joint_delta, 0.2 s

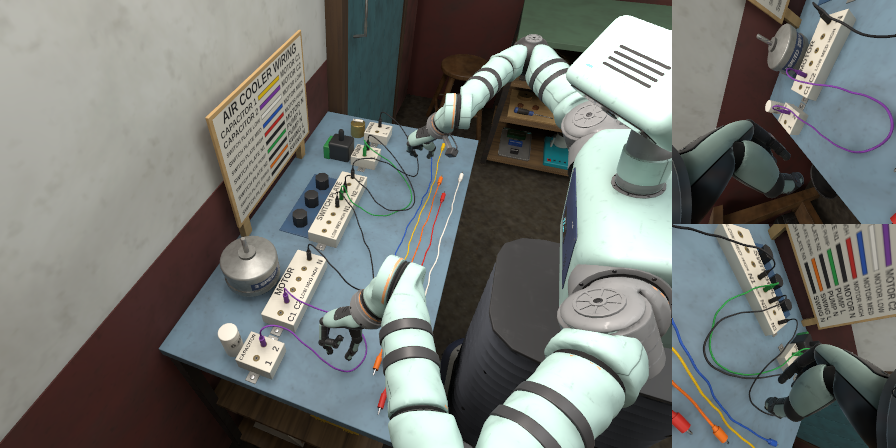R joints 72 84 -61 136 92 -111 99, 439 -298 901, -16 -38 -91, 99 -2 -16, 12, tips 12 22 104, 13 57 105, 6 36 62. L joints 68 83 -56 135 88 -111 97, 453 303 900, -10 37 -92, -99 1 11, 12, tips 13 -22 104, 13 -57 105, 5 -36 62. Torso joints 180. Base. Camera 332 596 1581, 25 -63 -74, -93 -36 -2

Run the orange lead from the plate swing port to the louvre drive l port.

R493514505509494513494499t500500500i500500500m500500500 L509498497511510483518501t500500500i501500500m500500500 B479476500
